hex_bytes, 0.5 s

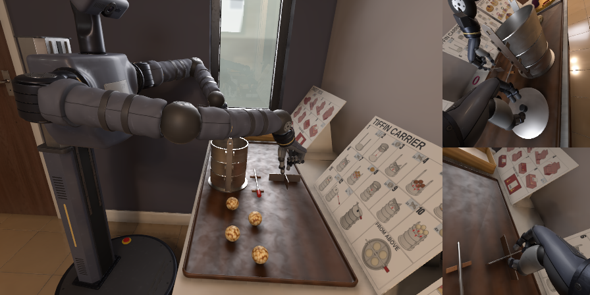R 243 396 759, 0 100 0, 74 0 68, 10, tips 15 29 125, 16 64 125, 6 43 75, -10 40 66, -21 39 60. L 37 403 908, 0 100 0, -62 0 79, 30, tips 15 -25 124, 24 -69 125, 6 -69 126, -10 -40 66, -21 -39 59. Base. Camera 454, 1 39 92, 100 -3 0

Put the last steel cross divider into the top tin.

7EC807951800800800E54800800800800800800800800800800800800800800800800800800800800800B06800800800800800800800800800800800800800800800800800800
